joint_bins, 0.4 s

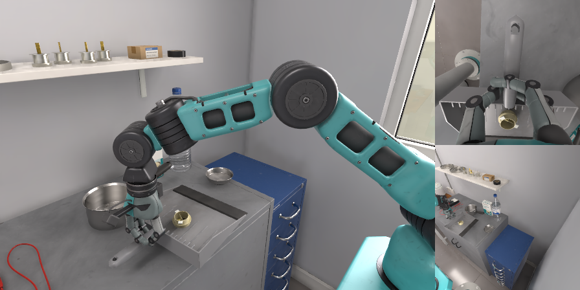R joints -38 48 69 -3 63 27, 487 377 979, -1 3 -100, 97 24 0, 16, tips 0 -11 122, 19 -14 104, 0 20 122, -19 18 122. Camera 72 609 1401, 62 -68 -40, -74 -67 1

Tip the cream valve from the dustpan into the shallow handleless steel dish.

137 90 191 144 107 47 2 128 128 128 128 128 128 128 128 128 128 128 128
